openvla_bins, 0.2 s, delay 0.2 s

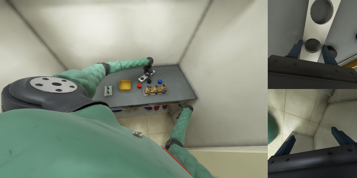R 572 326 1107, 1 56 83, 78 -52 35, 110. L 165 -178 1120, 1 56 83, 68 61 -42, 59. Base. Head 34 55. Camera 1678, 0 -56 -83

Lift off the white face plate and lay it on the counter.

128 128 128 128 128 128 255 128 128 128 128 128 128 113 128 128 128 128 128
